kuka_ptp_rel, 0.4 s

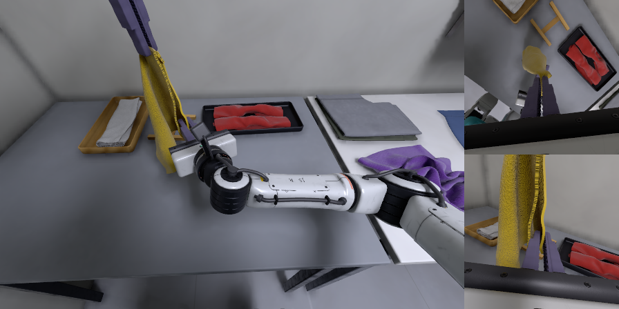R joints 59 14 -85 110 -15 -68 77, 539 121 153, 87 45 -18, 46 -89 0, 8. L joints 131 27 -102 74 119 -98 104, 509 149 350, 15 -6 -99, 82 -54 16, 5. Torso joints 279. Base. Head 0 48. Camera 149 0 467, 67 0 -74, 0 -100 0

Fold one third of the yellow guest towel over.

R: GRIP(2.2)
L: GRIP(6.0)
